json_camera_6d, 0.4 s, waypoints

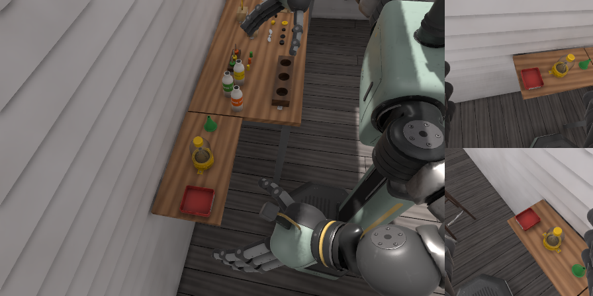R 126 -290 722, -50 83 24, -73 -56 40, 126, tips 0 -75 145, 23 74 147, 0 74 147, -23 74 147. L 45 127 481, -61 2 79, 46 -80 37, 126, tips 0 76 145, 23 -74 147, 0 -74 147, -23 -74 147. Base. Camera 1044, -8 -54 -84
{"right": {"position": [0.126, -0.290, 0.722], "rotation": [-0.468, -0.021, -0.884, -0.729, -0.556, 0.399], "gripper": 0.126, "thumb": [0.000, -0.075, 0.145], "index": [0.023, 0.074, 0.147], "middle": [0.000, 0.074, 0.147], "ring": [-0.023, 0.074, 0.147]}, "left": {"position": [0.045, 0.127, 0.481], "rotation": [-0.643, -0.594, -0.483, 0.462, -0.804, 0.374], "gripper": 0.126, "thumb": [0.000, 0.076, 0.145], "index": [0.023, -0.074, 0.147], "middle": [0.000, -0.074, 0.147], "ring": [-0.023, -0.074, 0.147]}, "base": [0.000, 0.000, 0.000]}

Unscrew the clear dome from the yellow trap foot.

{"right": {"position": [0.130, -0.292, 0.721], "rotation": [-0.465, -0.024, -0.885, -0.729, -0.557, 0.398], "gripper": 0.126, "thumb": [0.000, -0.075, 0.145], "index": [0.023, 0.074, 0.147], "middle": [0.000, 0.074, 0.147], "ring": [-0.023, 0.074, 0.147]}, "left": {"position": [0.048, 0.125, 0.480], "rotation": [-0.641, -0.596, -0.484, 0.462, -0.803, 0.376], "gripper": 0.126, "thumb": [0.000, 0.076, 0.145], "index": [0.023, -0.074, 0.147], "middle": [0.000, -0.074, 0.147], "ring": [-0.023, -0.074, 0.147]}, "base": [0.022, 0.013, 0.007]}
